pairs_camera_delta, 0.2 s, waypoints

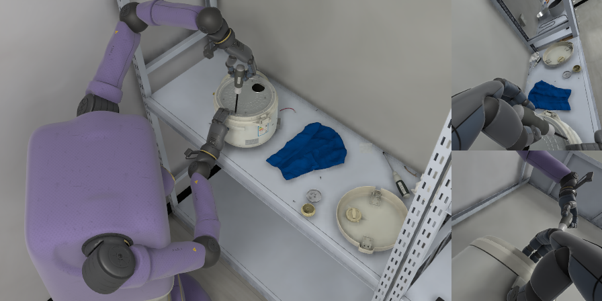R 4 -99 1732, 53 -45 72, 10 -81 -58, 52, tips 16 6 106, 26 73 106, 7 73 106. L 41 -227 1558, -6 59 80, -99 -11 1, 21, tips 17 -21 105, 26 -58 106, 7 -58 106. Camera 1445, -6 -62 -79

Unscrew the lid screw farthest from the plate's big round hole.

R: position x=+3 y=+0 z=+2 rotation rx=+0.0 ry=+0.6 rz=+2.7 grip=-15 thumb thumb_x=+5 thumb_y=+29 thumb_z=-4 index index_x=+0 index_y=-18 index_z=-4 middle middle_x=+0 middle_y=-9 middle_z=-1 | L: position x=-2 y=+5 z=-4 rotation rx=+1.4 ry=+15.8 rz=+20.3 grip=-15 thumb thumb_x=+4 thumb_y=-36 thumb_z=-16 index index_x=+0 index_y=+24 index_z=-12 middle middle_x=+0 middle_y=+12 middle_z=-4
